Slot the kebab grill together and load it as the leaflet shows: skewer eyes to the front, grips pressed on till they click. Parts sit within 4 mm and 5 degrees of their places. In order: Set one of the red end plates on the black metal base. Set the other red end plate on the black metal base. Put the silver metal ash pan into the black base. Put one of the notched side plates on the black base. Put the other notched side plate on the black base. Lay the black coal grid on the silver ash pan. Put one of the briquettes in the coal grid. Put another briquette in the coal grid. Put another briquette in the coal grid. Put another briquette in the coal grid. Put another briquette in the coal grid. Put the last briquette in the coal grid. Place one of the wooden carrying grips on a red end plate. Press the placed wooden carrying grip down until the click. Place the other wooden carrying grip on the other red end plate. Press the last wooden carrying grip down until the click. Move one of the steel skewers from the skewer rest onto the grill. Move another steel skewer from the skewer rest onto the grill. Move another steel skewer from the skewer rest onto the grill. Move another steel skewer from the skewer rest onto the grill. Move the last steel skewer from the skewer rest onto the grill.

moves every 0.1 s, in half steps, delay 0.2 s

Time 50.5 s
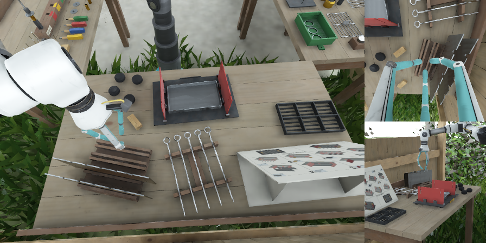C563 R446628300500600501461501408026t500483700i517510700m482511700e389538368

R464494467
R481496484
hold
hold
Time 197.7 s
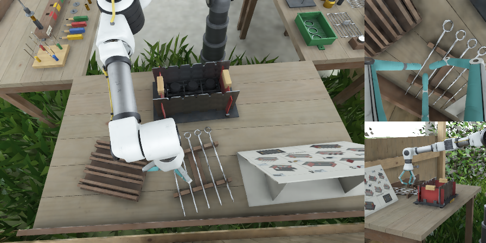C563 R488666286500600500597500526022t500483667i515509667m485509668e461574370

hold
hold
hold
hold
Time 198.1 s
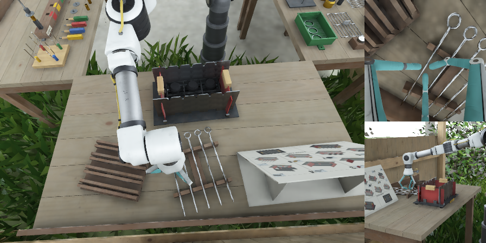C563 R489675286500600500597500525022t500483667i515509667m485509668e465579370

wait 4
R501494505
hold
hold
hold
R501496503
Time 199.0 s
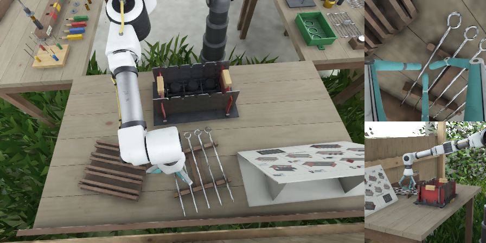C563 R489675286500600500597500525022t500483667i515509667m485509668e464579370

hold
Rt500505500i496497500m504497500
hold
Rt500505500i496498500m505497500
Rt500505500i496498500m505498500
Rt500505500i496498500m505498500
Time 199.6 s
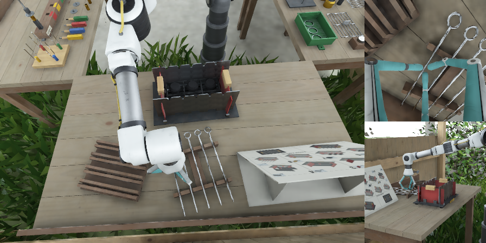C563 R489675286500600500597500525013t500488667i512506667m489506668e464579370

Rt500501500i496498500m505497500
Rt500499500i496497500m504497500
Ri496497500m504496500
Ri496497500
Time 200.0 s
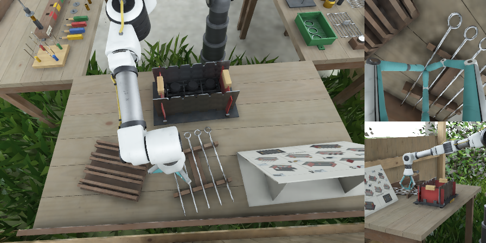C563 R489675286500600500597500525004t500490668i507505668m494504668e464579370

Rt500503498i498499498m503498497
Rt500506497i496498497m505497496
Ri496498496
R502488504
R502472504i496497497
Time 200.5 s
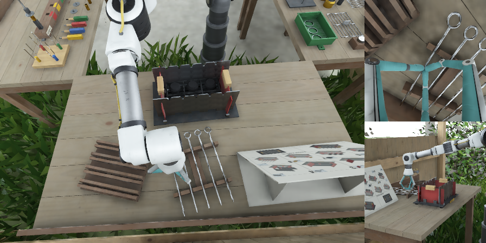C563 R489675286500600500597500525001t500491667i505503667m496503668e464579370

R501448505
R500422507
R500398512
R499378521e461444507
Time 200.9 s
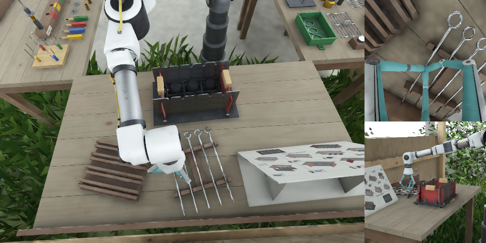C563 R489673286500600500597500525001t500492667i505504667m496503668e463577370

R499368537500502500500e446438517
R497366556499502502500
R494376580501504503500
R493394603501506503500
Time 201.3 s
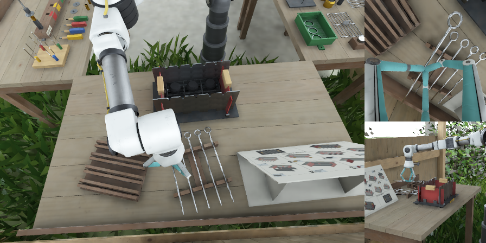C563 R488656288500600500597500525001t500492667i505504667m496503668e456569372

R493418621502508504500
R492442637501508505500
R491464646501508505500
R490484652500508504500
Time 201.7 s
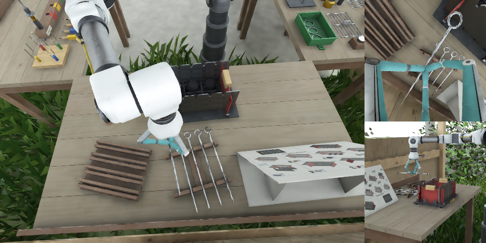C563 R487639302499600499597502522001t500492667i505504667m496503668e442561380

R490498654501508503500
R490508654502508504500
R490512654502508504500
R490516654502508504500
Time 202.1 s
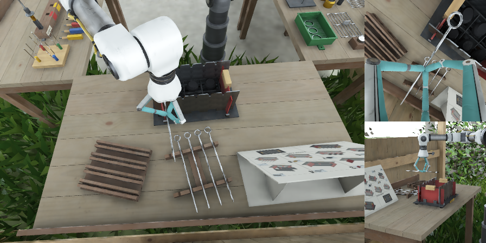C563 R485635324496600498598505518001t500492667i505504667m496503668e429559392

R491514650502508504500
R491514641502508504500
R492510623502506504500
R496508597501506503500
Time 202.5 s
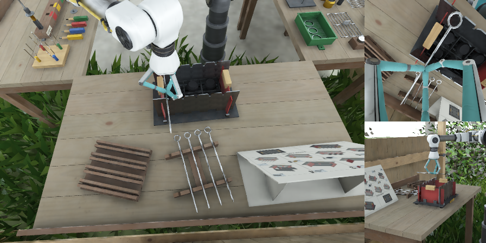C563 R483637348493600498599507514001t500492667i505504667m496503668e419558405

R497506568
R500502539
R500500519
R500498507502500501500
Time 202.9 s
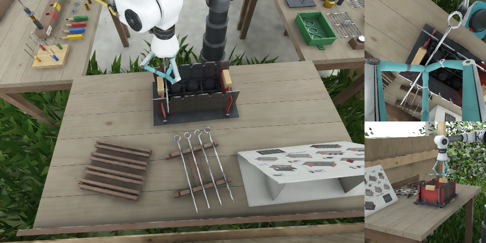C563 R482639364492600498599508510001t500492667i505504667m496503668e414557413

hold
hold
hold
hold
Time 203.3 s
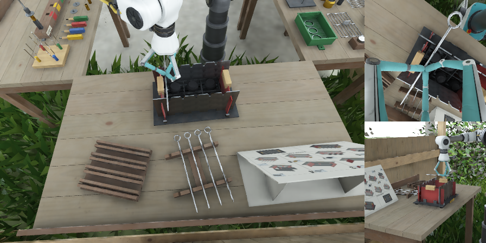C563 R482640366491600499599509510001t500492667i505504667m496503668e413557414

hold
hold
R503498502
hold
hold
R501498503
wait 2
